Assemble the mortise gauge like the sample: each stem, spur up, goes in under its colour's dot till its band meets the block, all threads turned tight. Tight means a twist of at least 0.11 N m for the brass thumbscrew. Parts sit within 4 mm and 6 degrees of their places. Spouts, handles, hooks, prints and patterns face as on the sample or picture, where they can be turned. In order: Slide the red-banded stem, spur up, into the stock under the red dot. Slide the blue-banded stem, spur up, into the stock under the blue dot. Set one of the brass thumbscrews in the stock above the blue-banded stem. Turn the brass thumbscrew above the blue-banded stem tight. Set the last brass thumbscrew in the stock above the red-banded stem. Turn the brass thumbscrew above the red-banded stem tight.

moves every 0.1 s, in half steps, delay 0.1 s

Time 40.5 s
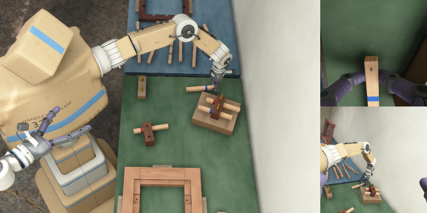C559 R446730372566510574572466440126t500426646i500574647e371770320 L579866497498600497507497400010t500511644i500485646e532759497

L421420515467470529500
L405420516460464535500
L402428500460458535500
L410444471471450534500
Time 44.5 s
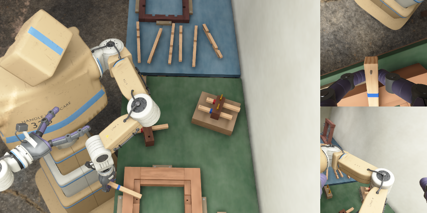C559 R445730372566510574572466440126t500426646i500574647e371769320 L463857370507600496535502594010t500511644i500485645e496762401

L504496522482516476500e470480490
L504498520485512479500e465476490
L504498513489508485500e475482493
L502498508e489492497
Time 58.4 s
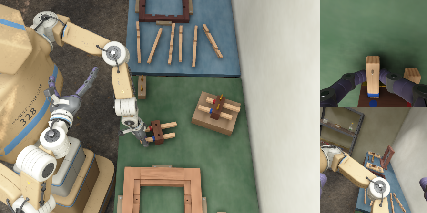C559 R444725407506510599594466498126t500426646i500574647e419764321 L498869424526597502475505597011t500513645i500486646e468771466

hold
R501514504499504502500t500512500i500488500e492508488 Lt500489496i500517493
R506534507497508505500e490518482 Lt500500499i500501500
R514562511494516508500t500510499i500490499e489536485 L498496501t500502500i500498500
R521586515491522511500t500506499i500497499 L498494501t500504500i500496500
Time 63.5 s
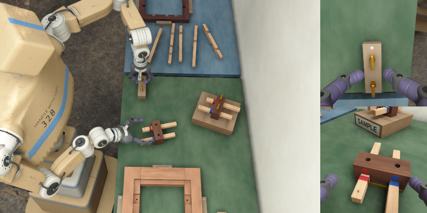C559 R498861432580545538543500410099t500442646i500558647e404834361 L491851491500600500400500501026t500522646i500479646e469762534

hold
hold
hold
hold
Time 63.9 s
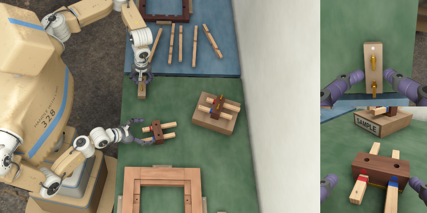C559 R499861432580546538543500410099t500442646i500558647e404834361 L492851491500600500400500501026t500522646i500479646e469762534

hold
L498498499t500498500
L497510497t500497499i500503499
L497522497t500489496i500514495e506504492
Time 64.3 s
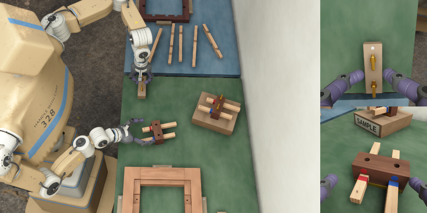C559 R499862432580546538543500410099t500442646i500558647e404834361 L492852491500600500400500501025t500520646i500479646e469762534

L499536496t500497499i500503499e507514489
L499542498t500491497i500511496e508524491
L498536499t500505502i500495503e501524496
L498520499t500505502e501514498
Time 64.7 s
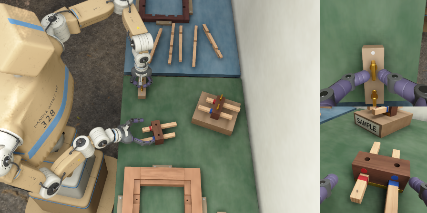C559 R499862432580546538543500410099t500442646i500558647e404835361 L492860491499600500400499501006t500512643i500489643e471765532

Le501504498
L496500499
L498496499
hold
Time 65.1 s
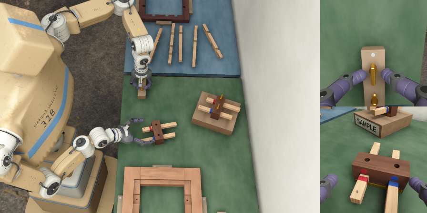C559 R499861432580545538543500410099t500442646i500558647e404834361 L492862491500600500400500501019t500518646i500483646e471766532

hold
hold
hold
hold
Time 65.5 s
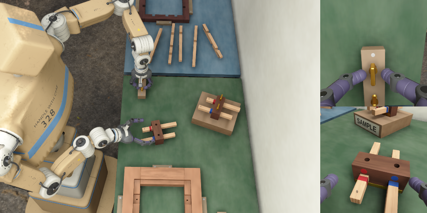C559 R499861432580546538543500410099t500442646i500558647e404834361 L492862491500600500400500501019t500518646i500482646e471767532

hold
hold
hold
hold
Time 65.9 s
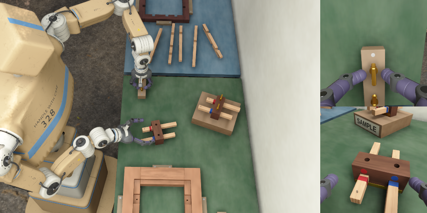C559 R499861432580546538543500410099t500442646i500558647e404834361 L492862491500600500400500501019t500518646i500482646e471767532

hold
R498504499t500507500i500495500 Lt500495500i500504500
R497514497
R499526496t500505500i500495500 Lt500495500i500505500
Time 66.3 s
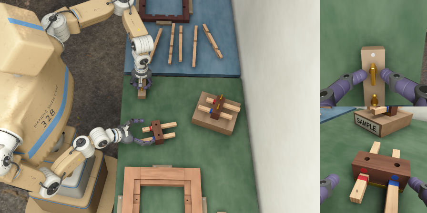C559 R499862432580545538543500410093t500446646i500555647e404834361 L492862491500600500400500501015t500516646i500484646e471767532

R499534496t500501500i500495500 Lt500495500i500505500
R499532496i500495500 Lt500496500i500505500
R499520496t500501500i500495500 Lt500495500i500505500
R499508496t500503500i500495500 Lt500498500i500502500
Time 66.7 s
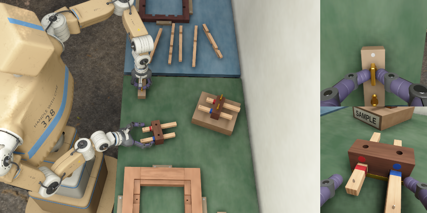C559 R499869431580545538543500410084t500448646i500550647e403834362 L492862491500600500400500501005t500510646i500489647e471767532

Rt500504500i500495500 Lt500496498i500507497
R498498499i500495500 L498490499t500492495i500514493
Rt500503500i500495500 L497478497t500488494i500519490
Rt500503500i500495500 L500460487500502500500
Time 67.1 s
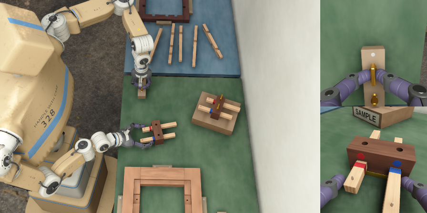C559 R499870431580545538543500410075t500452646i500544647e403834362 L492861491500600500400500501002t500509645i500491646e471766532

Rt500503500i500495500 L506446471
Rt500503500i500495500 L514440443500504500500e525458457
Rt500504500i500500499 L522444420500506500500e534450427
Rt500503500i500495500 L531454401502506499500
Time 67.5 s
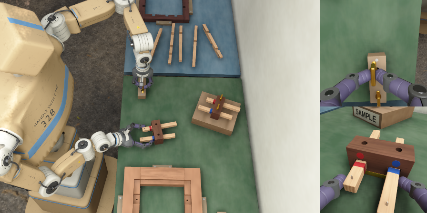C559 R499870431580545538543500410069t500455646i500541647e403834362 L495849480500600500400500504001t500509645i500491646e475758524

Rt500508500i500487499 L533466390502506499500
Rt500512499i500479497 L532478386500506500500
Rt500513498i500479496 L534484383498508501500
Rt500515498i500478496 L534490383499508498500
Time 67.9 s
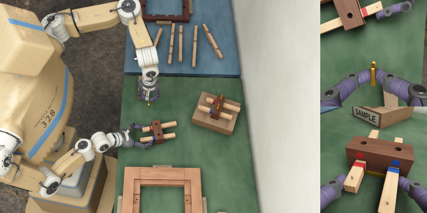C559 R499870431580546538543500410065t500457646i500539647e403835362 L503845457499600500400499508001t500508645i500491646e481755501

Ri500478496 L534496383499508498500
L532508390499506498500e490510369
L528516400499506498500
L523516424
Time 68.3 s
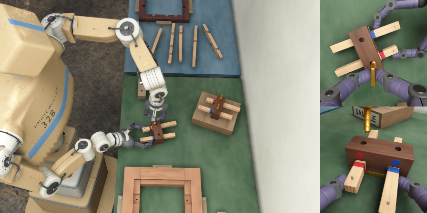C559 R499870431580546538543500410064t500458646i500539647e403835362 L510846434499600501401499513001t500508645i500491646e480758474

L515514452
L506506479499502498500
L501500496
L499498502499500498500
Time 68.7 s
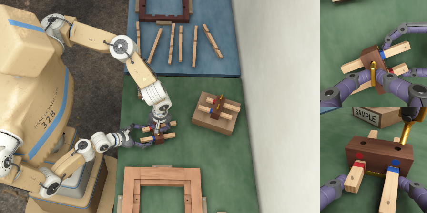C559 R499870431580545538543500410064t500458646i500539647e403835362 L512848427499600501401499515001t500508645i500491646e477761464

hold
hold
hold
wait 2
L495496504
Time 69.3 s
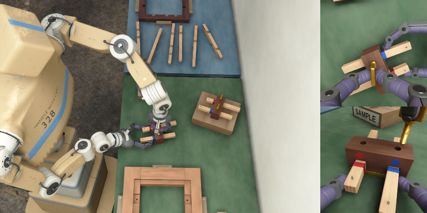C559 R499870431580545538543500410064t500458646i500539647e403835362 L512849427500600500401500515001t500508645i500491646e477761464

hold
hold
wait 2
L496498501500498500500
L496500501500486500500
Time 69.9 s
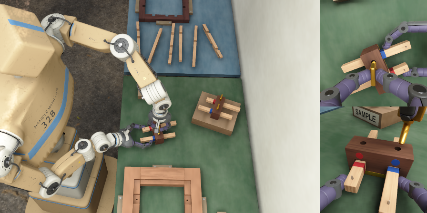C559 R499870431580545538543500410064t500458646i500539647e403835362 L512848427500600500401500514001t500508645i500491646e477761465

L497504503500472500500
L499510504500464500500
L499516504500462500500
L497520503500476500500
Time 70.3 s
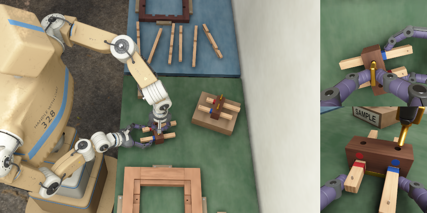C559 R499870431580545538543500410064t500458646i500539647e403835362 L513851428500600500400500494001t500508645i500491646e477764465

L496520501499490498500
L494518502
L496512501500502500500
L496506501500510500500
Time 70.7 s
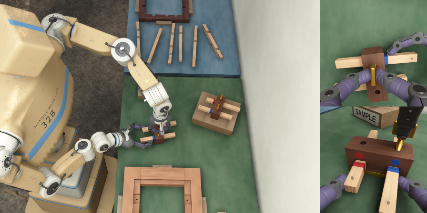C559 R499870431580545538543500410064t500458646i500539647e403835362 L513855428500600500401500486001t500508645i500491646e477766465

L496500501500524500500
L498498501500560500500
L498498499500592500500
L496498499499596498500e501480498
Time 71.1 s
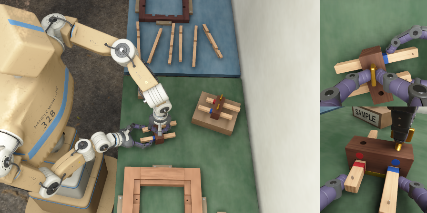C559 R499870431580545538543500410064t500458646i500539647e403835362 L513856428500600500401500516001t500509645i500491646e477766464

L496496499500580500500
L496496501500550500500
hold
hold
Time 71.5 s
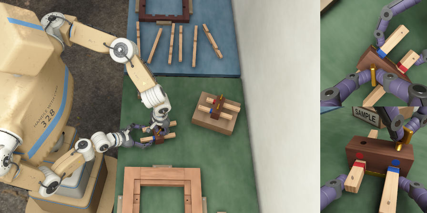C559 R499870431580545538543500410064t500458646i500539647e403834363 L512856428500600500420500560001t500509645i500491646e477763464

hold
L496496501500498500500t500490496i500513494
L496494499500496500500t500496498i500505498
L496494499500494500500t500501500i500499500
Lt500503500i500497500
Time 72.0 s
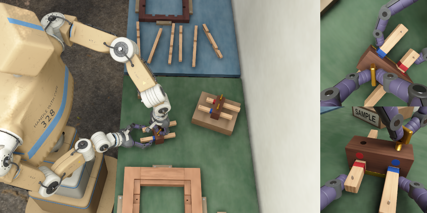C559 R499870431580545538543500410064t500458646i500539647e403834363 L512855428500600500419500559002t500510646i500491646e477763464

Lt500504500i500496500
L496494501500498500500t500512500i500489500
Lt500510500
hold
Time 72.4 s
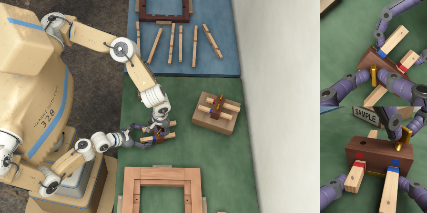C559 R499870431580545538543500410064t500458646i500539647e403834363 L512855428500600500418500557019t500519646i500483646e477762464

Li500497501
hold
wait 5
L488492502
L482486501
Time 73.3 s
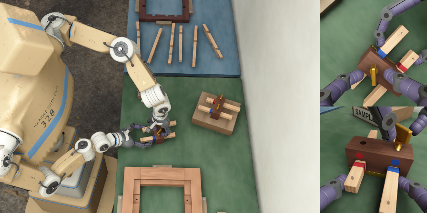C559 R499870431580545538543500410064t500458646i500539647e403834363 L512855428500600500418500557027t500522646i500478647e477762465

L473488500
L467494495
L465496502
L467498514
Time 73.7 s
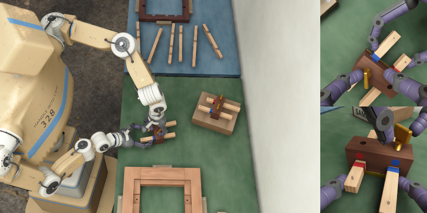C559 R499870431580546538543500410064t500458646i500539647e403834363 L508853427500600500418500557028t500522646i500478647e478760467

L476498526i500502499
L488498531
L502498533i500503499
L514498527e502496512
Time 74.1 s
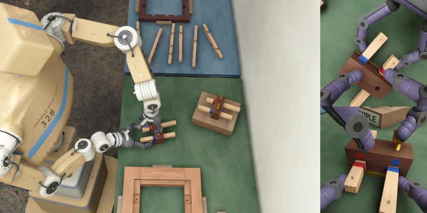C559 R499870431580545538543500410063t500458646i500538647e403834363 L504854432500600500418500557028t500522646i500478647e481759476

L524498518e499496498
L529498506
R498496499 L529496491i500499500
L523498480i500497500
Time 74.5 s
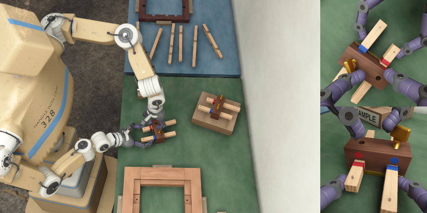C559 R499870431580545538543500410063t500458646i500538647e403834362 L508853435500600500418500557024t500522646i500482646e480758475

L510498472i500495501
L498498467i500493502
L484498467
L472498475i500494502
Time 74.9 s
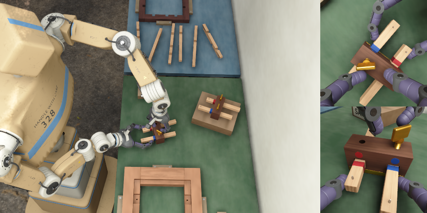C559 R499870431580546538543500410063t500458646i500538647e403834362 L511854430500600500418500557026t500522646i500479646e478761467

L465498490
L465498502
L470498517i500501500
L477498528i500502500
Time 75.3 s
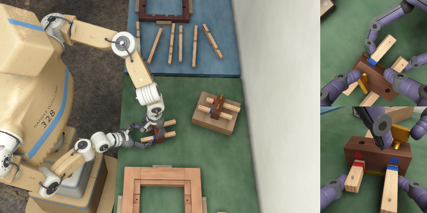C559 R499870431580545538543500410063t500458646i500538647e403834362 L505854428500600500418500557031t500522646i500475647e479760470

L491498532i500503499
L503498530
L516498524
L524498516i500501500
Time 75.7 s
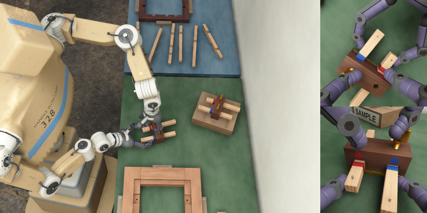C559 R499870431580546538543500410063t500458646i500538647e403834362 L504854433500600500418500557029t500522646i500477647e481759476

L528498504
L529498491
L521498479
L512498469i500495501
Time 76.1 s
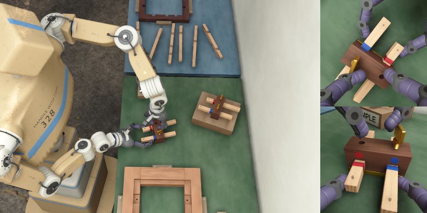C559 R499870431580546538543500410063t500458646i500538647e403834362 L511854434500600500418500557024t500522646i500482646e480761472

L496498466
L482498468i500494501
L471498480i500496501
L466498491
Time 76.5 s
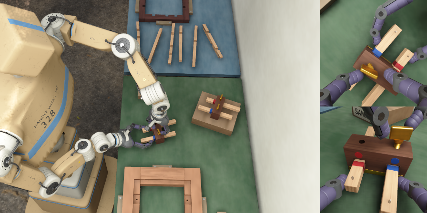C559 R499870431580546538543500410063t500458646i500538647e403834362 L511854428500600500418500557028t500522646i500477647e478762467

L466498506i500501500e508490520
L470498517i500502500e511488530
L480498529i500503500e510492534
L490496530
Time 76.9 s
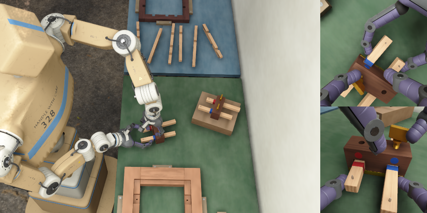C559 R499870431580545538543500410063t500458646i500538647e403834362 L504854429500600500418500557030t500522646i500476647e480759473

L494488521
L496480507500494500500
L507480496500460500500
L521484487500424500500
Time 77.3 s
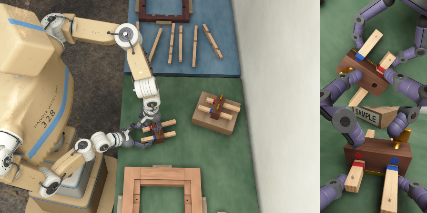C559 R499870431580546538543500410063t500458646i500538647e403835362 L504852433500600500415500553028t500522646i500478647e480758476

L533494479500406500500
L537502478500408500500
L528514481500434500500
L515520489501464498500
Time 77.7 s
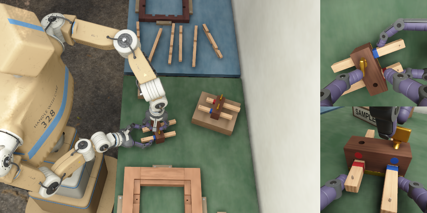C559 R499870431580546538543500410063t500458646i500538647e403835362 L511852429499600500400499492028t500522646i500478647e478764467

L503514497501486498500
L498504501
hold
hold
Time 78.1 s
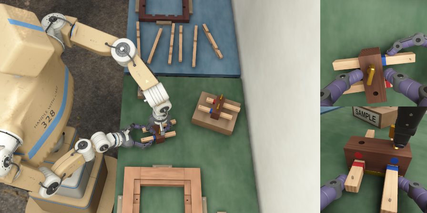C559 R499870431580545538543500410063t500458646i500538647e403835362 L512855428500600500402500482028t500522646i500478647e477766465

L499500502500502500500t500496500i500506499
L501504504500504500500
L499504504500508500500t500496500i500506499
L497500503500512500500t500496500i500505500
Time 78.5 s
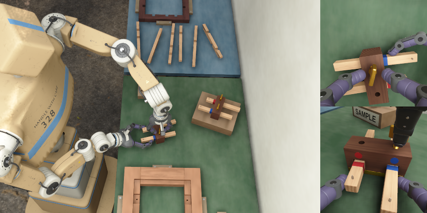C559 R499870431580546538543500410063t500458646i500538647e403835362 L513856428500600500401500485019t500518646i500483646e477767464

L496498501500530500500t500496500i500504500
L496496501499554498500t500496500i500504500e502486499
Re504498499 L496496501499578498500t500496500i500505500
L496496501500596500500t500496500
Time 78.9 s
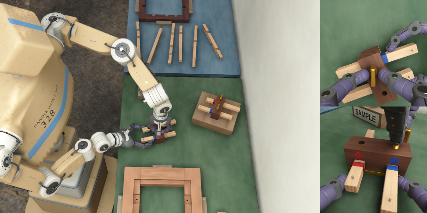C559 R499870431580545538543500410063t500458646i500538647e403834362 L513856428501600500402501521009t500513646i500488646e477764465

L496498501501602502500t500496500i500505500
L496496501500606500500t500496500i500502500
L496498501500604500500t500497499i500506498e499498496
L496498501500604500500t500493496i500512494
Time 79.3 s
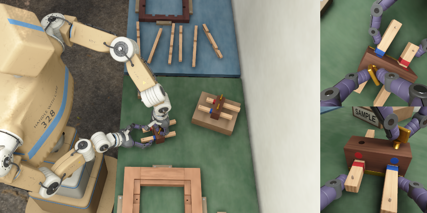C559 R499870431580545538543500410063t500458646i500538647e403834362 L513856429500600500444500583005t500511646i500489647e477762465

L496498501500592500500t500490495i500517492e501506498
L496496501500576500500
L496496501500544500500t500490496
L496496501500516500500
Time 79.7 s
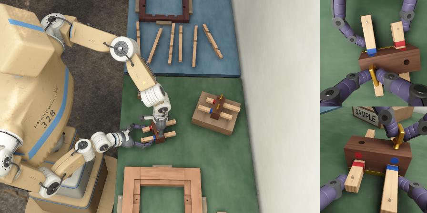C559 R499870431580545538543500410063t500458646i500538647e403835362 L513856429500600500491500600002t500510645i500491646e477762465

hold
hold
L498496501500500500500
L498496501500522500500
L496496499500568500500e498508494
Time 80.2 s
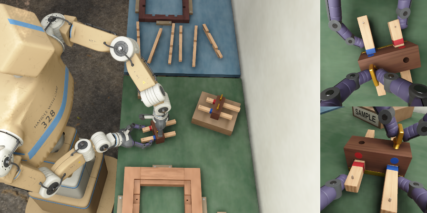C559 R499870431580545538543500410063t500458646i500538647e403835362 L513856429500600500496500600002t500510646i500491646e477762465

L496496499500604500500e498510494
L496496501500618500500e499506496
L496496501500598500500
L496496501500554500500
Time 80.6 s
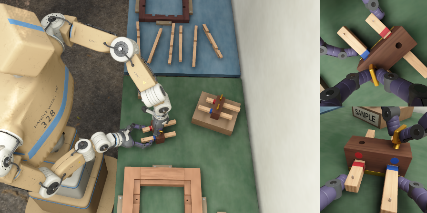C559 R499870431580545538543500410063t500458646i500538647e403834362 L513856429500600500555500584002t500510646i500491646e477762465

L496496501500516500500
hold
hold
hold
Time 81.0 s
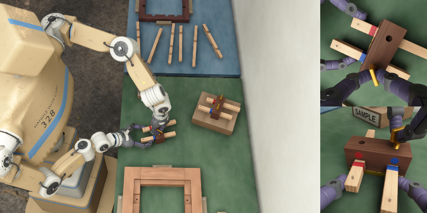C559 R499870431580545538543500410063t500458646i500538647e403834362 L513856429500600500573500568002t500510646i500491646e477762465

hold
L498494499
hold
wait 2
L498496501500550500500e500508494
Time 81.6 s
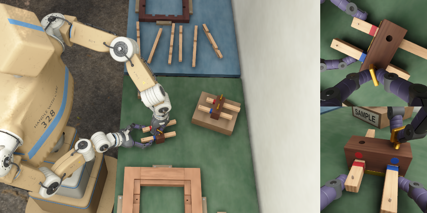C559 R499870431581545538543500410063t500458646i500538647e403834362 L513856428500600500573500568002t500510646i500491646e477762464

L498496501500598500500e500508494
R498498501500500500500 L496496499500620500500e500506494
L496496499500614500500
L496496501500572500500e498502494
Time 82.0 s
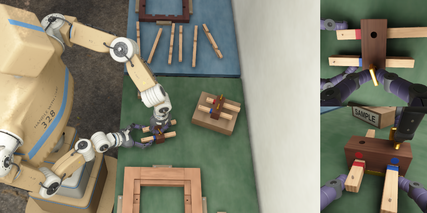C559 R499870431581546538543500410063t500458646i500538647e403835362 L513856428500600500598500520002t500510646i500491646e477762464

L496496501499526498500
hold
L496496499500500500500
hold
